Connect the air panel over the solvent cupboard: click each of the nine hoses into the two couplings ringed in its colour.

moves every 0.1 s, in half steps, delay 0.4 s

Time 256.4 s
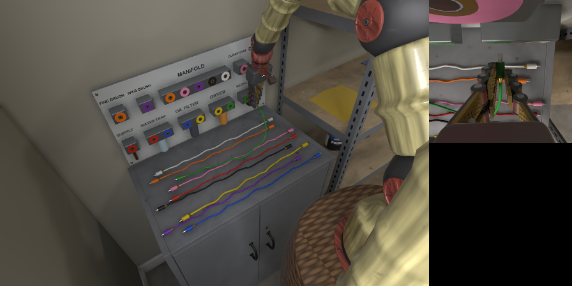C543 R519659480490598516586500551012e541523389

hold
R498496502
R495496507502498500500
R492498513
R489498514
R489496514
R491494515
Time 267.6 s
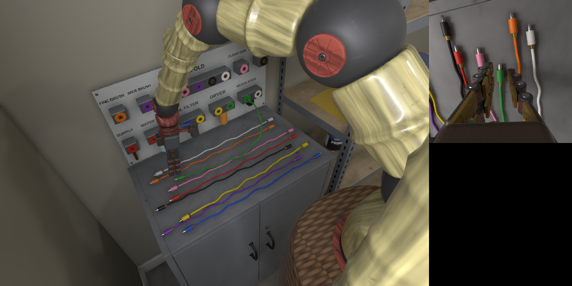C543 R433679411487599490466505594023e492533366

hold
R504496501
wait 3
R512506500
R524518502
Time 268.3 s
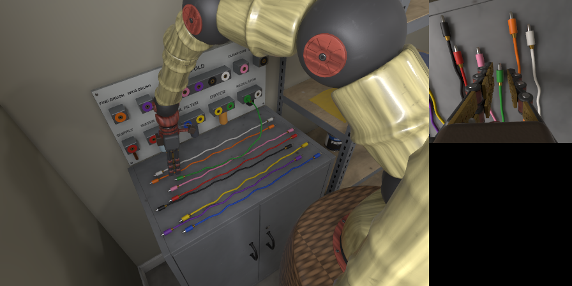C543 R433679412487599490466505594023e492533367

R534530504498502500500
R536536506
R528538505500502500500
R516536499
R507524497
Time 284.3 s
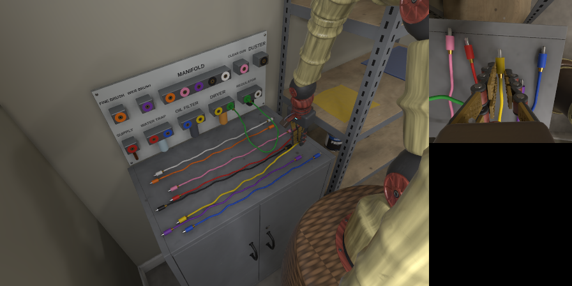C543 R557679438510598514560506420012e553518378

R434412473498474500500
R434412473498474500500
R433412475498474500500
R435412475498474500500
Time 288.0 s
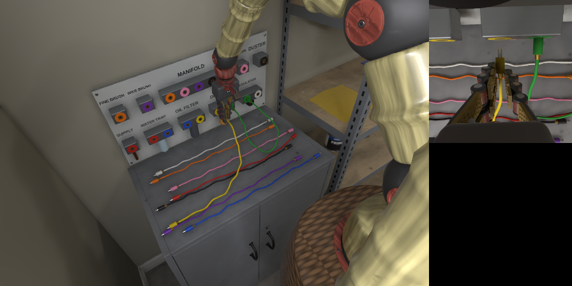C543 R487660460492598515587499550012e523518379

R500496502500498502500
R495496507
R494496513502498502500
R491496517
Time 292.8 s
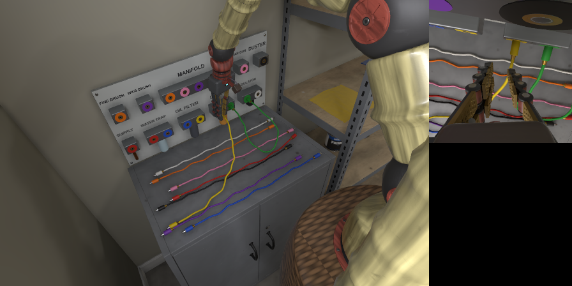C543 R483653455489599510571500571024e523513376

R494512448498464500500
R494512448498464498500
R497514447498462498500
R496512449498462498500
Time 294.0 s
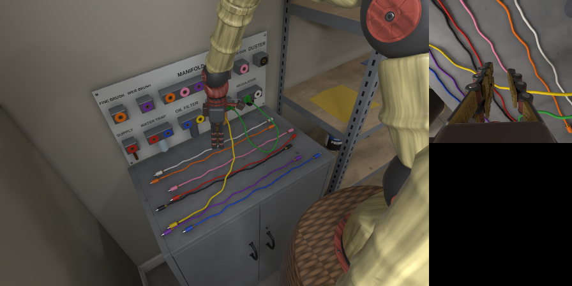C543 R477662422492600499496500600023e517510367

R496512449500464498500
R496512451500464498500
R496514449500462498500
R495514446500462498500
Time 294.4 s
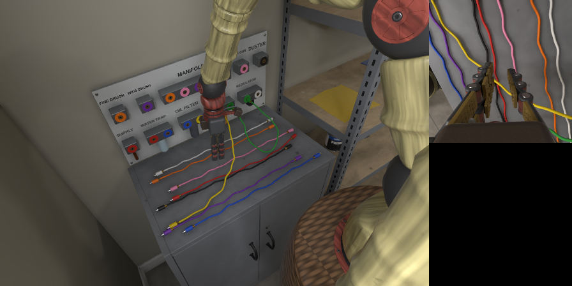C543 R476666412494600498472500596023e515510364

R494512448500464498500
R496514449500464498500
R496518453500466498500
R497520457502470500500
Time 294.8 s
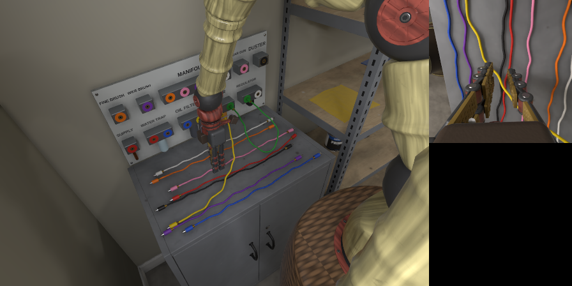C543 R474670401497600498444500583023e510510359

R500526465500476500500
R502528476500484500500
R500524490500492500500
R501516496
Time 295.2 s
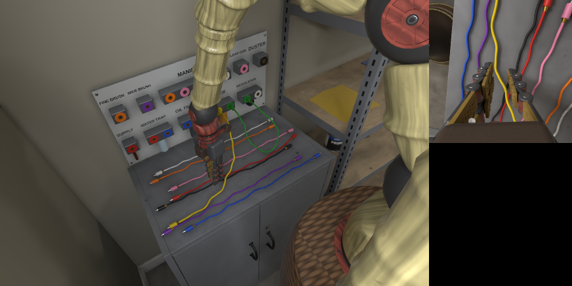C543 R473674391499600498425500567023e506511355

R502506498
hold
hold
hold
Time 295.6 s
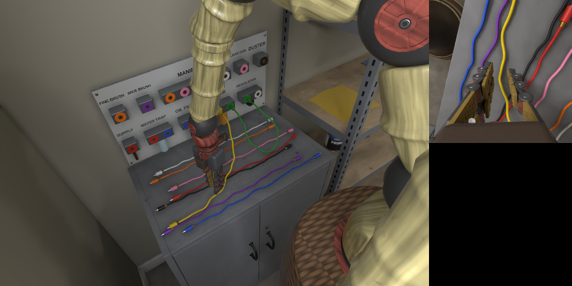C543 R472679388499600498420501561023e504515356

R509502506500492500500
R515508517500486500500
R526516529500478502500
R529520533502474502500
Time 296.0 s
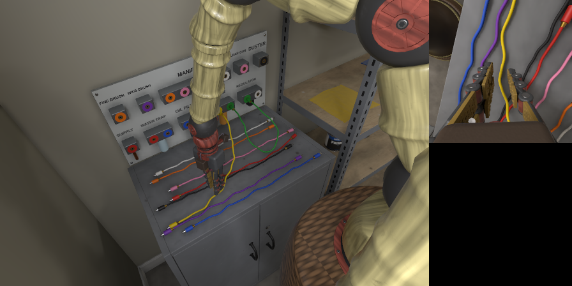C543 R472680388499600498421501561023e504515356

R526524527502478500500
R517526517502484500500
R509528508
R504528501
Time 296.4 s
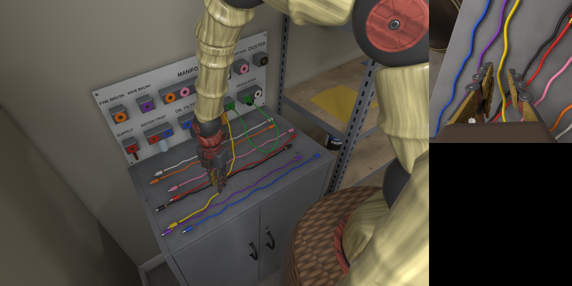C543 R477683393499600498413500549023e506519361

R502522498
R502514500
R504506499
R504504499500500500490
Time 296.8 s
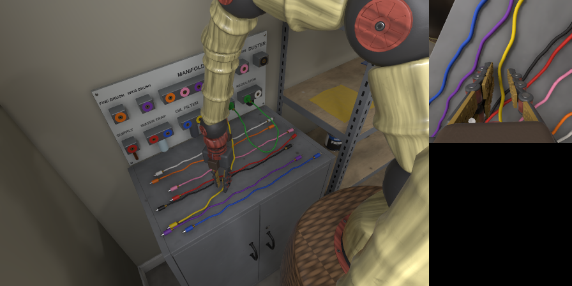C543 R479690395499600498409500542023e505524364

R504504499500500500490
R504504499500500500490
hold
R504504499498500500490
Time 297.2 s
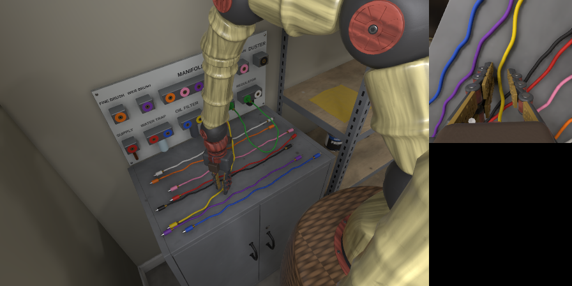C543 R478692395499600499409500542023e505526365

R503502496498500502492
R503502496500500502493
R503502496500500500493
R503502496500498500487
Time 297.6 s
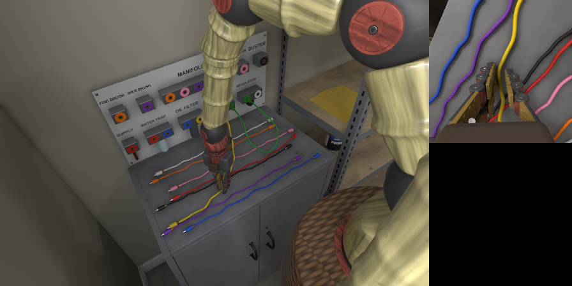C543 R479692396500600499409500542013e504526365

hold
R500500498500500502500
hold
hold
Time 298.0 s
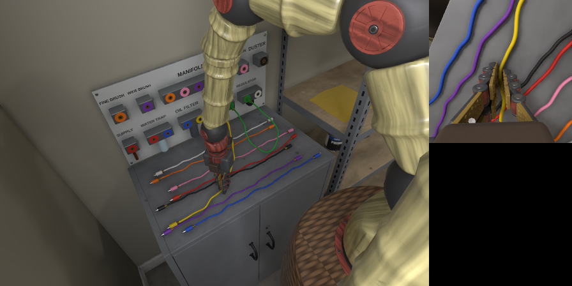C543 R479692395500600499409500542005e504526365

hold
hold
hold
R502496498
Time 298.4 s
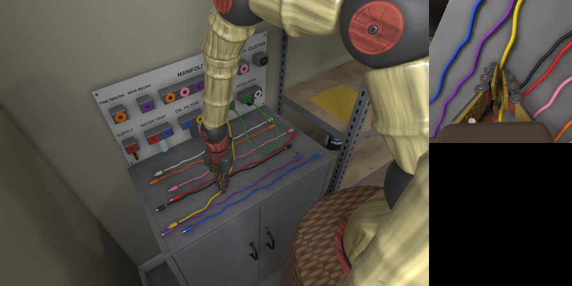C543 R479692395499600499409500542005e504526365

R502490498
R502482502500504500500
R501476506500510500500
R498472510500518500500
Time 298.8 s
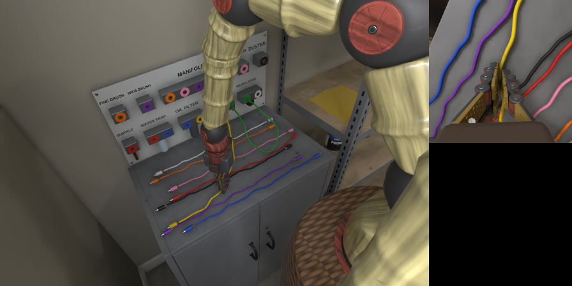C543 R479692395499600499409500542004e504526365

R497468516500526500500
R494466521500530500500
R494468521500532500500
R494468521500534500500
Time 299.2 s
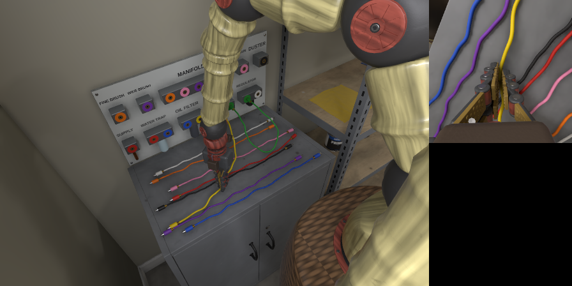C543 R478689397499600499412500548004e506523364

R496470524500536500500
R498476522500534500500
R501486518500532500500
R505504517500528500500
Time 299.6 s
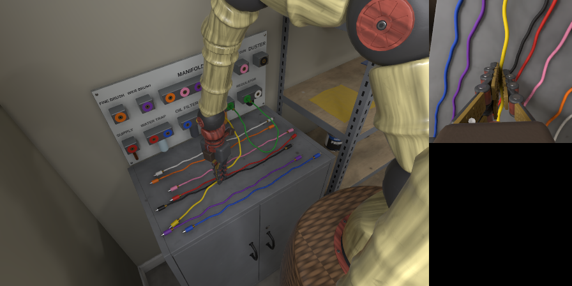C543 R477682401499600499426500567004e507519364

R512524514500526500500
R518540511502522500500
R519542509502518500500
R517534505502512500500
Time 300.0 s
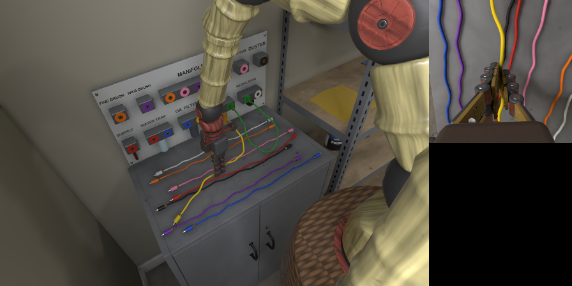C543 R476680406498600499444500583004e508519365

R512520502502506500519
R506508499500502500500
R504500499500502500500
R502496498
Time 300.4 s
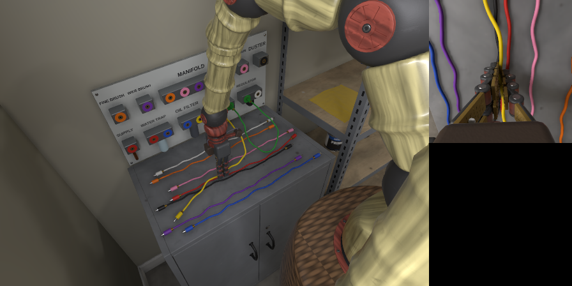C543 R479688408498600499455500589004e508524368

hold
hold
hold
hold
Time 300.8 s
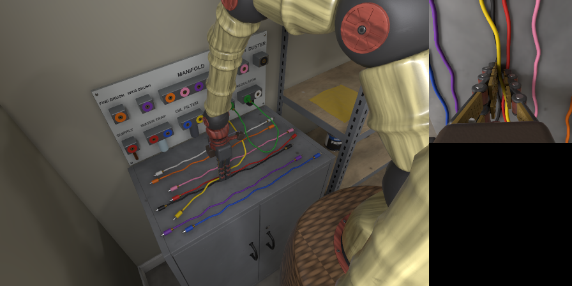C543 R480690408499600499457500590017e508527370

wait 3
R502486498
R504474499
R502460498
R502450498
R502440498
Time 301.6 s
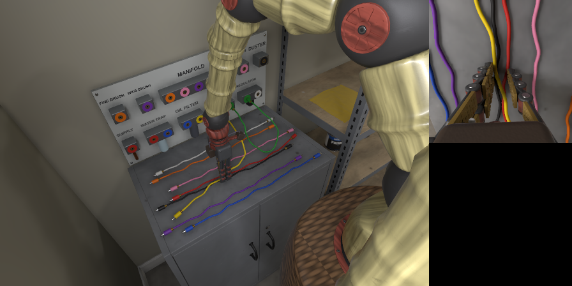C543 R480690408499600499457500590023e508527370

R502436500
R502442500
R502458498
R502478498
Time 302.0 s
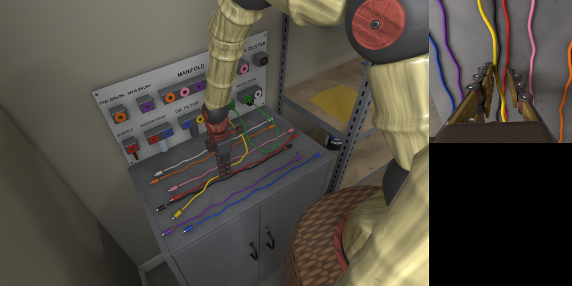C543 R480682408498600500457500590023e510521367

hold
R504498499
hold
hold
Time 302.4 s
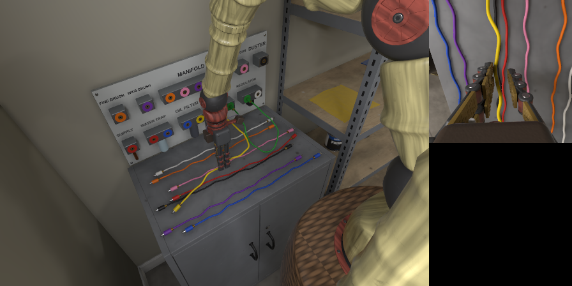C543 R480671408498600500457500590023e513512363

hold
R493496491500498500500
R481496483500494500500
R463498469500490500500
R446500457500488500500
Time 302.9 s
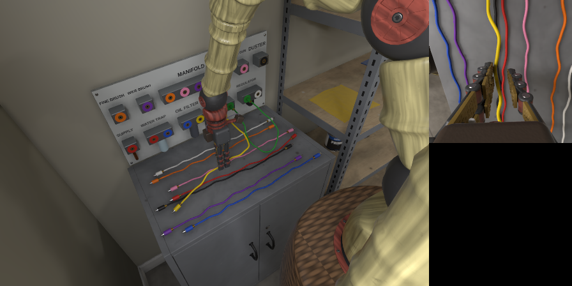C543 R480672408499600499457500590023e513512363

R430500444500484500500
R421500438502482500500
R417500436502482500500
R419500436500482500500
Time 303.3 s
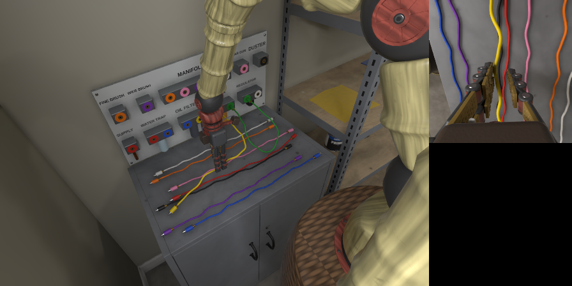C543 R476672405499600499454500589023e510512361

R419500436500480502500
R419502436500480502500
R423504441500482500500
R432510446500486500500
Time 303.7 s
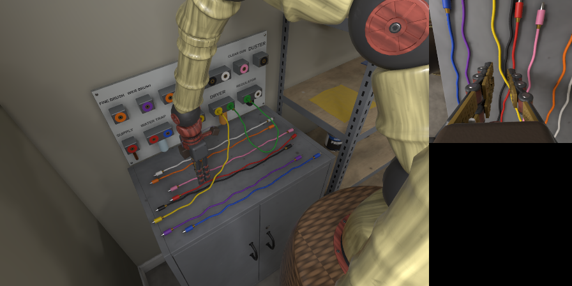C543 R457673391500600500442500581023e497514351

R450518457500488502500
R466522470498492502500
R484520485498496502500
R497516495500498502500
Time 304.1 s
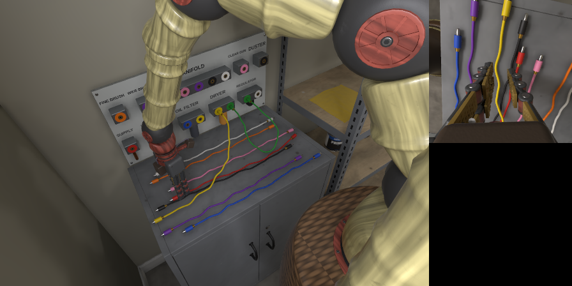C543 R441674379500600501432500574023e489517345

hold
R502500498
R502496498
hold
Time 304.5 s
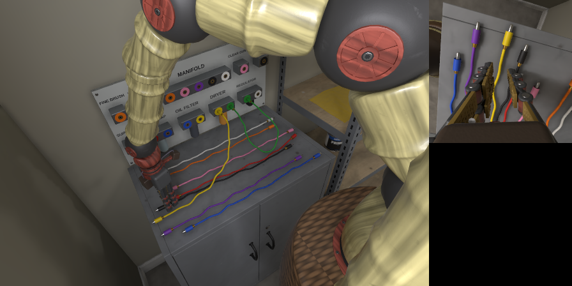C543 R433679372501600500428501569023e483522342

hold
hold
R497502495498508502500
R489508492493516503500
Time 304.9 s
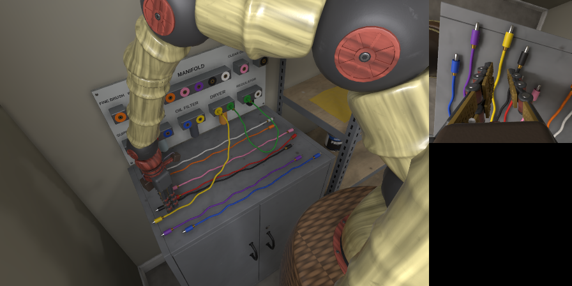C543 R433680372500600500427500569023e483523342

R482514487489524506500
R478520484487528508500
R474522484486532510500
R476522484488530510500
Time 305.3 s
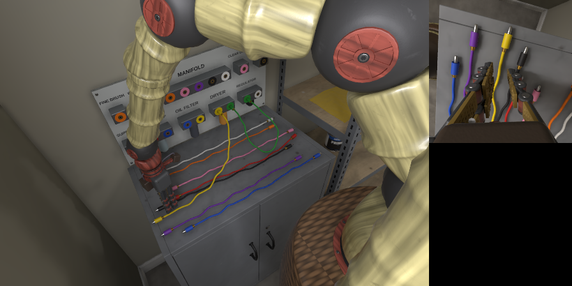C543 R432681372499600499430500572023e483523342

R484524487492522509500
R493530491495514507500
R501526494
R502516498
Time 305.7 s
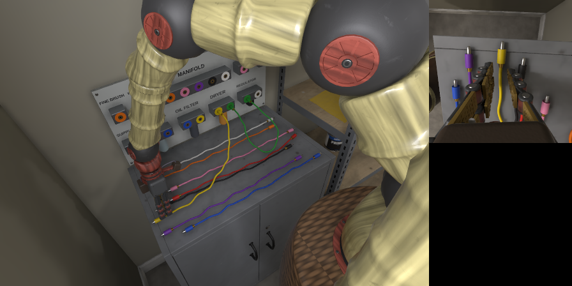C543 R426686369492599490448505586023e481529345

R500508498
R500508498500500500490
R500508498500500500490
R502508498500500502490
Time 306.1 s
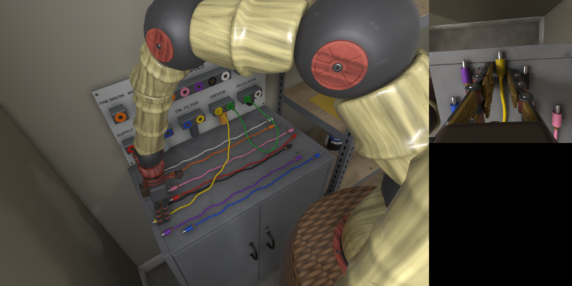C543 R424691368488599488454505588023e480533346

hold
hold
R500508500500498502481
R499506504502498502500
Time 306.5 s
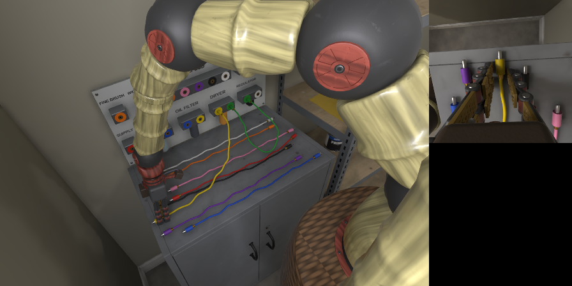C543 R424691368489599488454505589023e479534346

hold
R500506502
hold
hold
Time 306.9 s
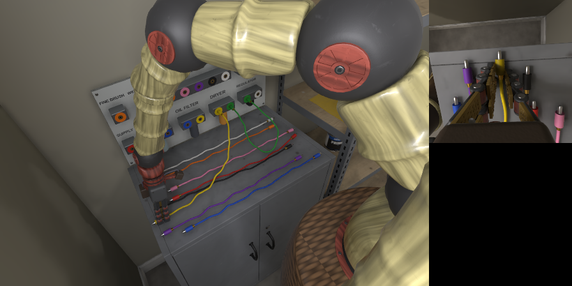C543 R425691367489599487454507588014e479534347

hold
hold
hold
hold
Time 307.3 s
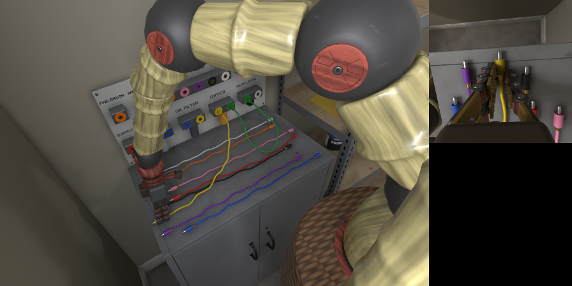C543 R425691367490599487454507589013e479534347

hold
R502502502
R502498502
R503490505502502502500
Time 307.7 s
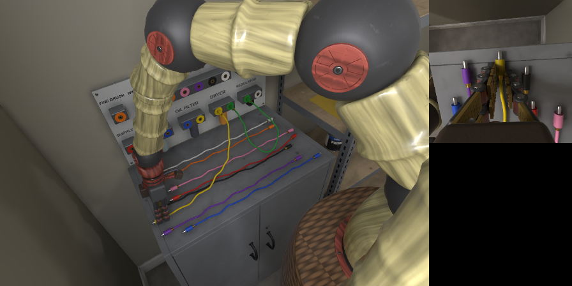C543 R424691367490599487454507588013e479534347

R507480507502504502500
R516468515502510502500
R522462524502516500500
R530462537500524500500
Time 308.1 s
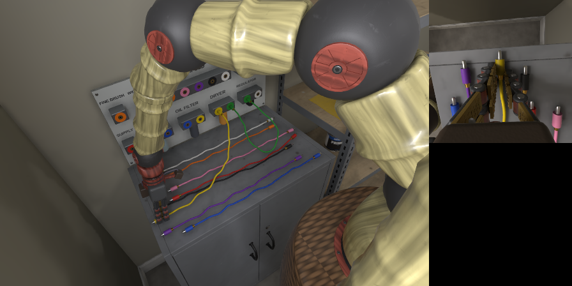C543 R424691368489599488454506588013e479534347

R535466548500530500500
R537470557500534500500
R538472561502536500500
R540472561502538498500
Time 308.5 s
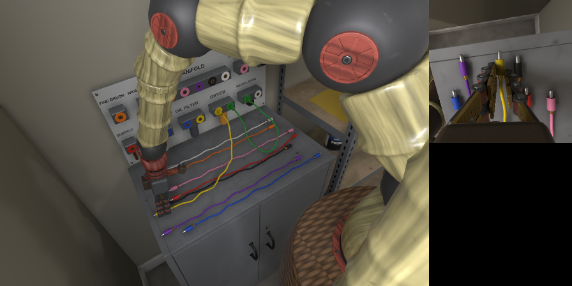C543 R428685374486599490465505593013e484527348

R543472560502538498500
R541470559502538500500
R543472560502538500500
R542474562502538498500
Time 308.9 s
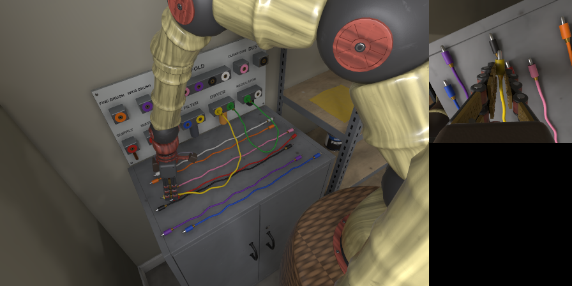C543 R436679386484599494490504599013e491522353

R542472562502536498500
R540472561502536498500
R540472561502538498500
R542472562502538498500
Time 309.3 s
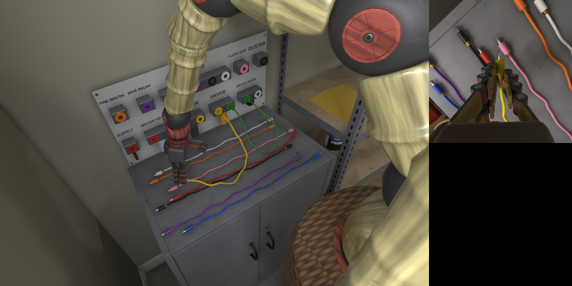C543 R444674400483599500518504598013e498518358

R543472560502538498500
R543472560502538500500
R542472562502538498500
R542474562502538498500
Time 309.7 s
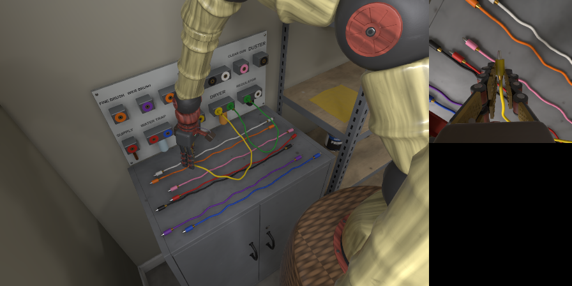C543 R453669413484599505544503590013e504515362

R540472561502536498500
R538472561502536498500
R537474561502534498500
R527482559502528498500
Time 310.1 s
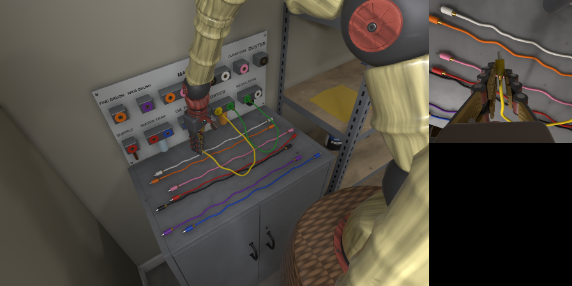C543 R461664426487599510567502574013e509513366

R515486557502522498500
R504492547502516498500
R495494540502510500500
R494498525
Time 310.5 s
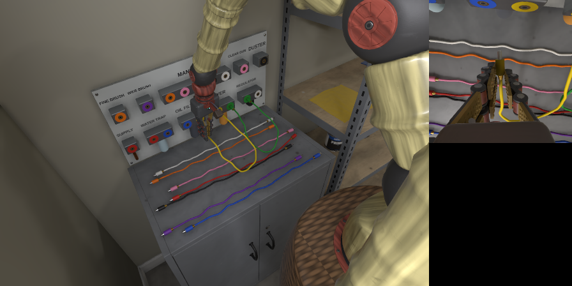C543 R468659439490599514583501556013e513512370

R495498515
R499498508
hold
hold
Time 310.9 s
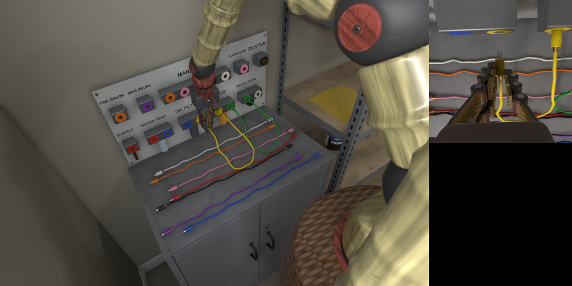C543 R468659448492599514587500549013e512516373

hold
R499496504
R496496510
R493498515
R491498519
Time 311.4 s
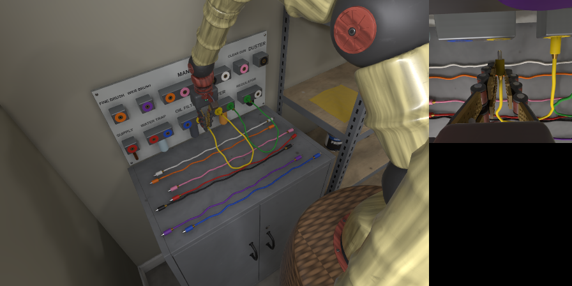C543 R467659449492599515587500549013e512517374

R491496519
R491492517
R493490517504500503500
R490486525507500505500
